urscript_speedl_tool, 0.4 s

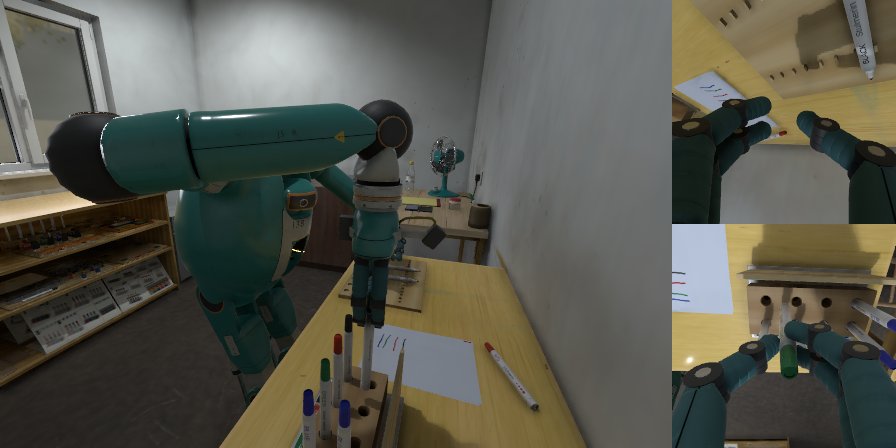R 50 232 361, -1 100 -2, -23 -2 -97, 4, tips 0 -11 145, 12 9 147, -12 11 147. L 163 319 774, 21 80 -56, 80 19 57, 20, tips 0 19 145, 12 -18 146, -12 -18 146. Base. Camera 428, 0 28 96, 100 -1 0

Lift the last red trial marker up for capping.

speedl(in_tool([-0.015, 0.143, 0.012, 0.00, 0.00, 0.00]), a=5) # right
rq_move(255) # right
set_thumb([0.000, 0.000, 0.000]) # right
set_index([0.000, 0.000, 0.000]) # right
set_middle([0.000, 0.000, 0.000]) # right
speedl(in_tool([0.065, 0.083, -0.039, -0.32, 0.45, -0.45]), a=5) # left
rq_move(214) # left
set_thumb([0.000, 0.000, 0.000]) # left
set_index([0.000, 0.000, 0.000]) # left
set_middle([0.000, 0.000, 0.000]) # left
set_base([0.000, 0.000, 0.000])
